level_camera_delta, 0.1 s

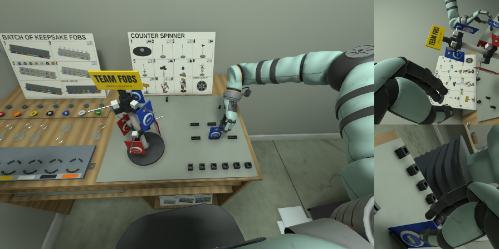R 145 465 343, -31 95 -10, 0 -11 -99, 14, tips 13 26 105, 20 52 105, 6 53 106. L -412 240 151, 10 80 59, -78 43 -45, 14, tips 12 -26 105, 20 -53 106, 6 -53 105. Base. Head -10 48. Camera 551, 1 79 61, 100 -2 0

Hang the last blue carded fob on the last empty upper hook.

R500500500500500500497t500503500i500498500m500497500 L500500500t500500500i500500500m500500500 B500500500
